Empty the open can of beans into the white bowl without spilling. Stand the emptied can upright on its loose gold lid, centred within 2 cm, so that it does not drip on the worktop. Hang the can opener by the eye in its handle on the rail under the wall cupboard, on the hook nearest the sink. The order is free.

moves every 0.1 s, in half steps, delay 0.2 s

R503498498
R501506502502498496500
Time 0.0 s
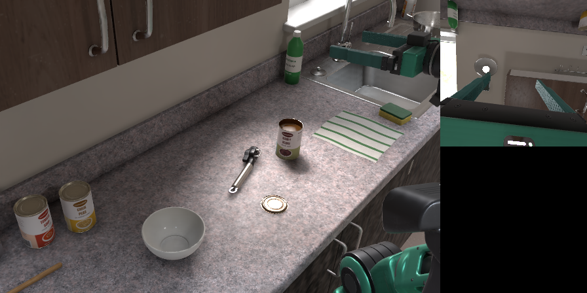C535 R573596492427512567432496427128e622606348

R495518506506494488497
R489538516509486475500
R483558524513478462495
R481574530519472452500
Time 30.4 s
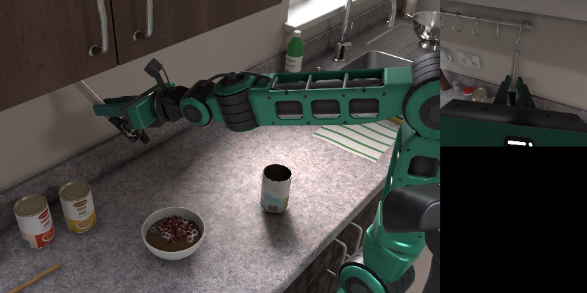C535 R436630476419533548551500586021e591582406

hold
R499492498
R496484501
R491474502
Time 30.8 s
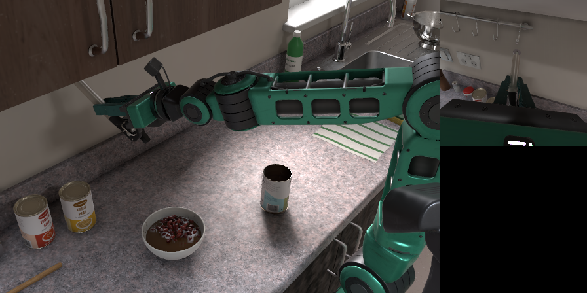C535 R436630476419533548551500586021e591582406

R488466504
R481462505
R479466506501500502500
R479478506
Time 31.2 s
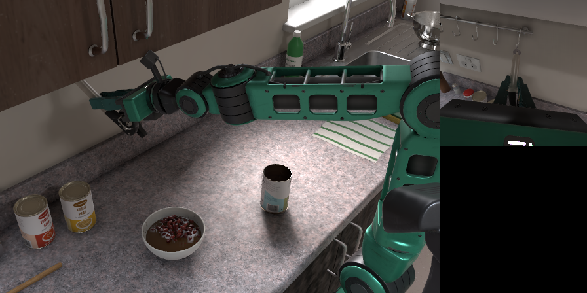C535 R434625477419533548551500586021e589582407

R482490506
R486502505
R492506503
R497510502501500502500
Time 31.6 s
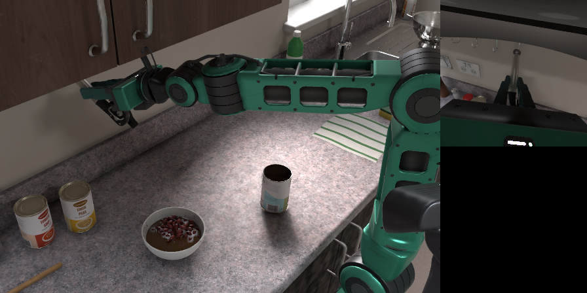C535 R429621479419532548551500586021e586582410

R497514502502500503500
R495514504505500506500
R494514505506500511500
R492514506508500514500
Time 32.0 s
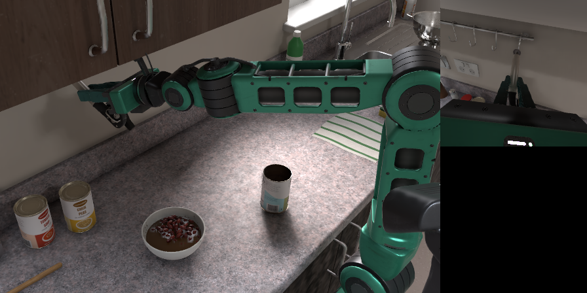C535 R428624480418531549551500586021e584582412

R491512505509500518500
R488514507513500523500
R488514507514498525500
R488512507514498525500
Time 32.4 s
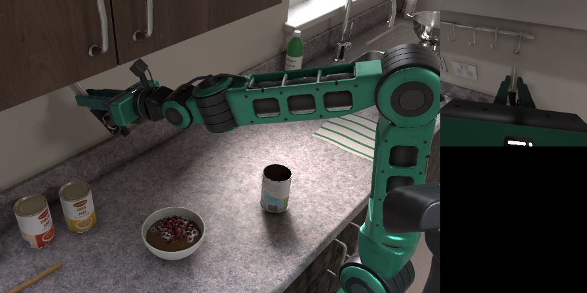C535 R425628481415517550551501586021e579582416

R486510508512498526500
R483510508512498526500
R485508507511498524500
R485508507511498524500e422530579
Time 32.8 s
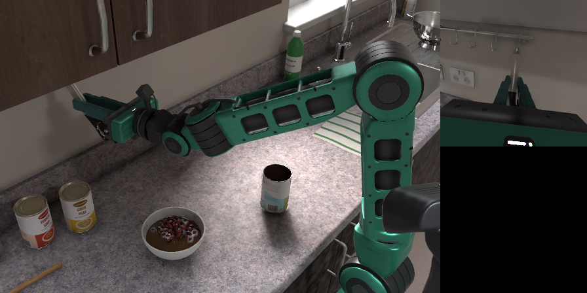C535 R421631484413497550550501587021e570584425

R483506508512496526500
R483504511510496525500
R483504508510496525500
R484504505508496524500
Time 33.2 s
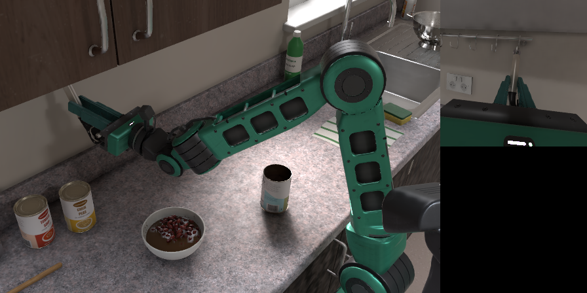C535 R418633486414477547547503588021e559588436

R484504505509496521500
R487502503509498521500
R488504501508498519500
R490504500504498515500
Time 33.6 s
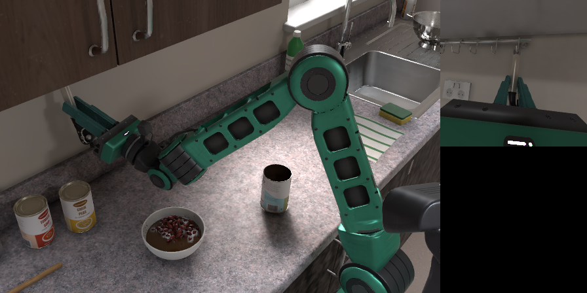C535 R414634488418463543544504590021e550593444

R494504499503498510500
R499502496
R501502494
hold
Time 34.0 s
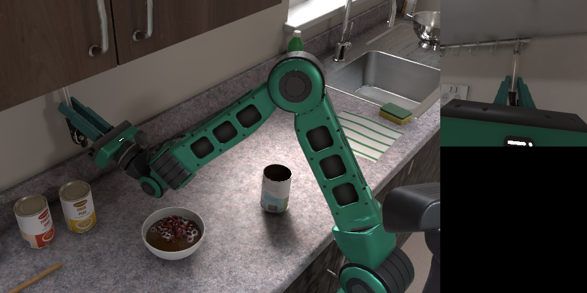C535 R411635489422452540542506590021e543599450

hold
hold
hold
hold
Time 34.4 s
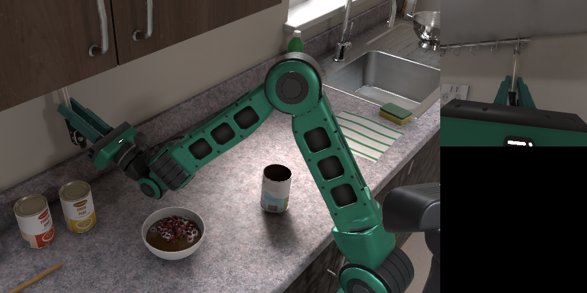C535 R411636489422452539542506591021e542599450

hold
R502498493
hold
hold
